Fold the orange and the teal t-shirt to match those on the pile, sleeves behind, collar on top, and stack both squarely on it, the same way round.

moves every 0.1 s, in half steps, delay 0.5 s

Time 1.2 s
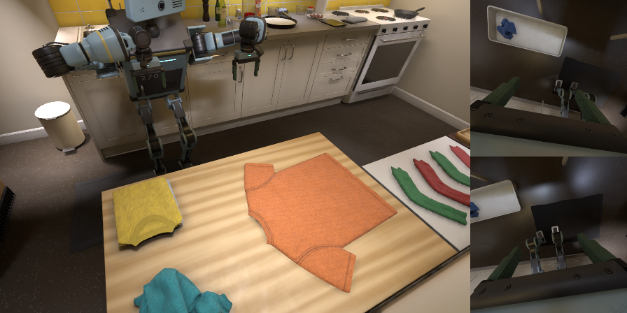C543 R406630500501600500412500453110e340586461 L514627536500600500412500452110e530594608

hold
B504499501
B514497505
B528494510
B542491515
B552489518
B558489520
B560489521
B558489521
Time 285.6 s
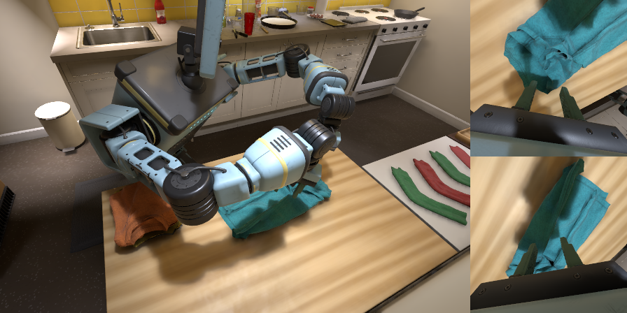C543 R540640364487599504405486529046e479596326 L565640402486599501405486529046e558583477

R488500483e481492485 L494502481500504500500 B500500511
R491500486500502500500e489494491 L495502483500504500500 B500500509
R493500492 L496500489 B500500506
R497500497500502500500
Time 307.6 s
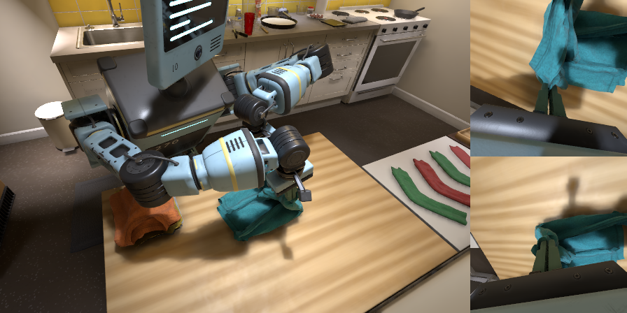C543 R542636357523597512414526455003e454598338 L524636391526596506415526454005e563571442

R470514484503500495500 L469514482503498495500
R467518483505500494500 L467518483503500495500
R467520481505500494500 L467520481502500493500
R467522481505500494500 L467522481502500493500
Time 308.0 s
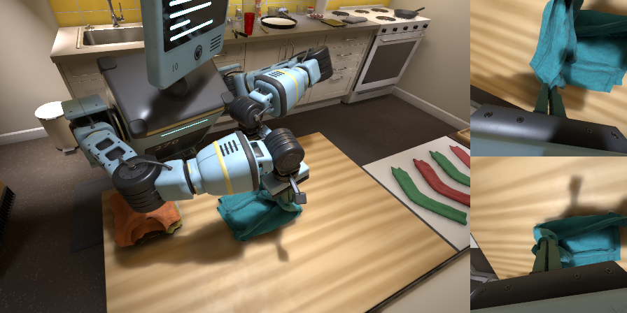C543 R539637356525596513415528456003e450599334 L521636390528596507416528454005e562572437

R467526481505500494500 L467526483505500494500
R467530483503500495500 L470528484505500494500
R472530484502500493500 L472530484502500493500
R474530485503500495500 L474530485502500493500
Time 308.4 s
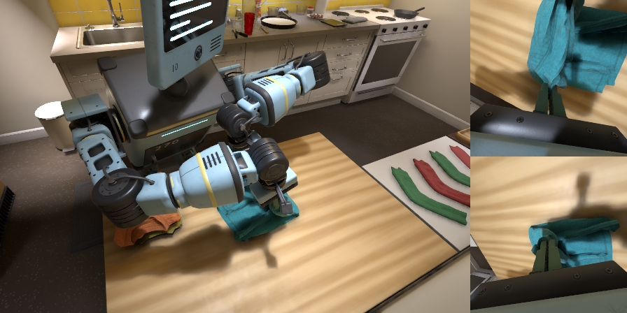C543 R532640352528595515416532456003e442602326 L515640386531595509417532453005e557573428

R477528486505500494500 L477530488503500495500
R480528490505500494500 L482528489503500495500e472508471
R482526491503500495500 L482528491503500497500e475508474
R485524492501500496500 L486524494501500497500
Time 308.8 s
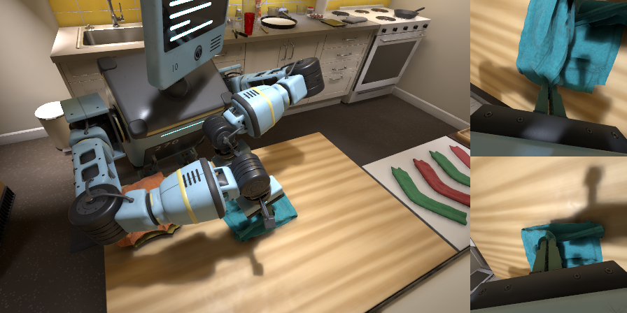C543 R525646348533593517418537457003e433607320 L508645382536593512419537454005e549574418

R487520493501500497500 L490520495501498497500
R493512498 L495510497501500497500
hold
hold
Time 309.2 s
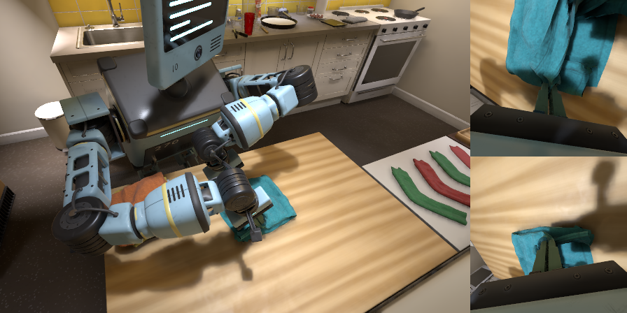C543 R520652345537591520420542458003e425613316 L503651379540591514421542455005e543577410

hold
hold
hold
hold
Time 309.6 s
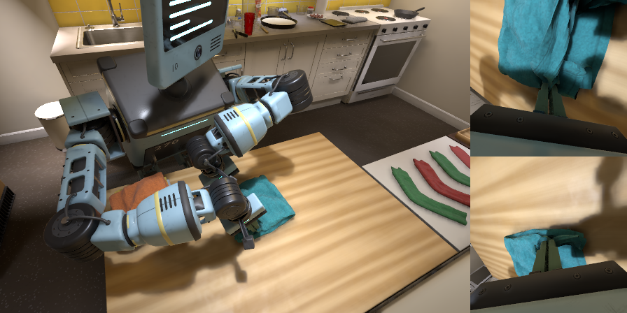C543 R518656344538590521420544458003e421616315 L501655378541590515422544455005e540579406

hold
hold
R500500500499500498500
hold
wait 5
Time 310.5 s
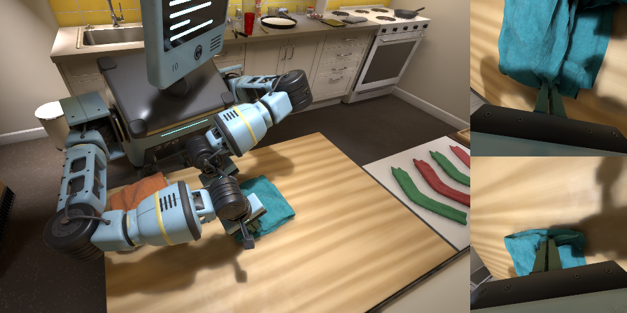C543 R518656344539590520421544458003e421616315 L501655378542590515422544455005e540579406

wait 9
R500500500500500500510 L500502500500500500510
L500502500500500500508
R499500498 L498500501
hold
R499500498500500500507 L499500498500500500507
R497500499 L499500498
R496500499500500500504 L495500497500500500507
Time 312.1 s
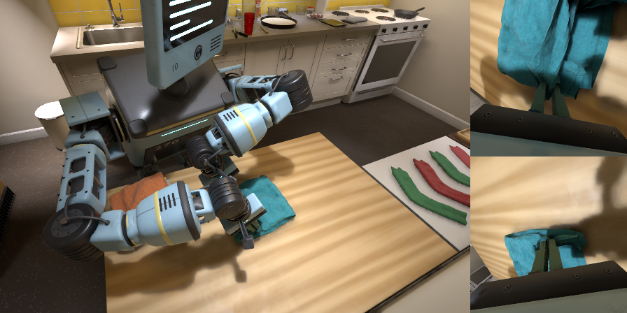C543 R518656344539590520421544458011e421616315 L501656378542590515422544455015e540579406

R493500498 L492500496
R492498496 L490500495
R489496493499500503500 L485502492499500503500
R485492492497500505500 L479504488497500505500
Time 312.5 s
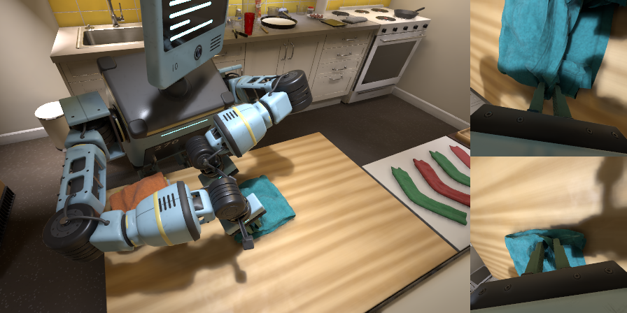C543 R517656344539590520421544458020e421616315 L500655378542590515422544455020e539579406

R480490490498500507500 L476502484496500508500
R477492488496500508500 L474500483496500508500
R474492485496500508500 L471500482495500506500
R472492486496500508500 L469500482497500505500
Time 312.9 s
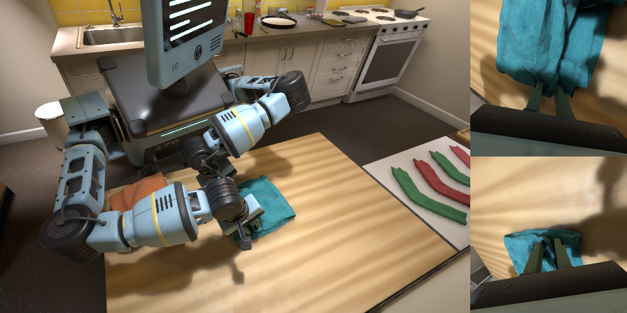C543 R516656343539590520421544458024e420616315 L499655377542590515422543455024e538579405

R472490486496500508500 L470498484496500508500
R475490487496500508500 L473496488496500508500
R477490488496500508500 L479492488496500508500
R480488490496500508500 L482486489496502508500e494490502
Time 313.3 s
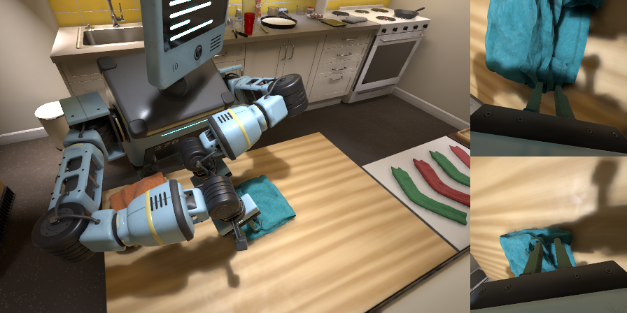C543 R512654341534592518419539457024e418614314 L493656374537592512420538454024e536580403

R484488490496500508500 L485482492496502508500
R487490493 L487480493496500508500
R492494496499500504500 L492486496
R495498497499500503500
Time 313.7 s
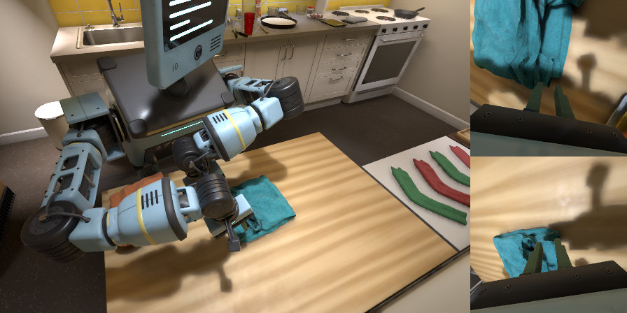C543 R506652338529594515417533456024e415611313 L487655371533594510418533453024e534581401

R500500500 L500500500
hold
hold
hold
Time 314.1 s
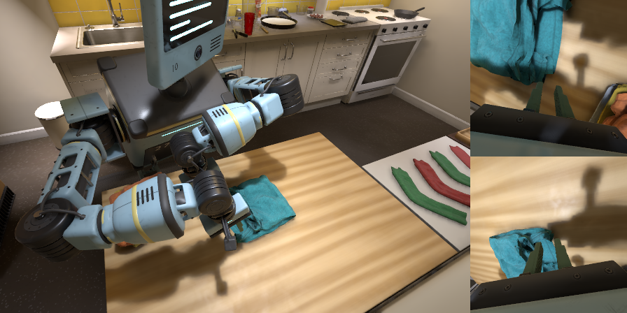C543 R503649336525596513415529455024e414609313 L484651369527596507416527453024e533580402

hold
R511480515502498512528 L519478494486502502526
R524464530501498523500e569456524 L541460491474502504500
R544466540496498528500 L559462502470504512500
R558484538490500528500 L564476517474504519500
R564502536489498525500 L565492526482504523500
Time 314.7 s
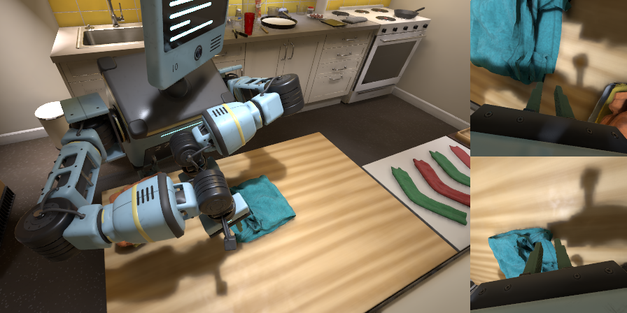C543 R502649336524596513415528455024e414609313 L484651369527596507416528453024e533580402

R558508532491498519500 L559504527488506521500
R533508519495500510500 L535506518493504513500
R511502507497500503500 L511502507
hold
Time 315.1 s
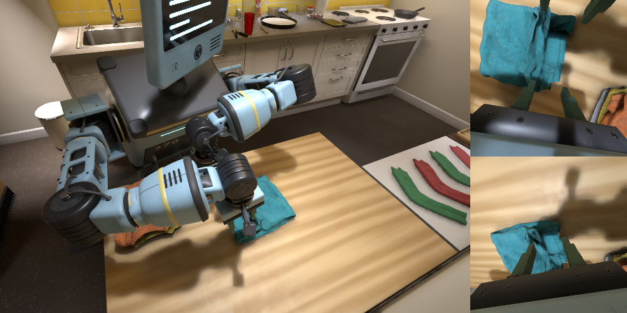C543 R509644342509599512412513454052e426602317 L493645369522597490414514451050e543576411

R499500498
hold
hold
hold
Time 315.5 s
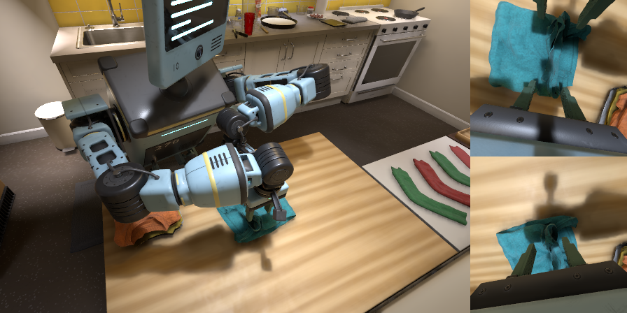C543 R519645348496600506412500453052e445599329 L504645373509598481412500453050e560580427

R500512500 L500512500
R500524500 L500524500
R500532500 L500534500e500510494
R502536499 L500536500
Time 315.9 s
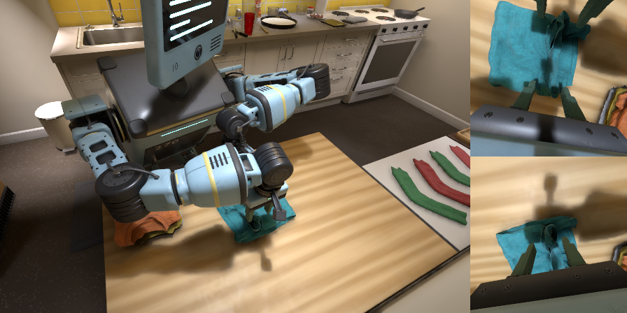C543 R519645347496600506412500453052e445599329 L503645373510598482412500453050e560580427

R502534499 L501534502
R500526500 L500528500
R500516500 L500516500
hold
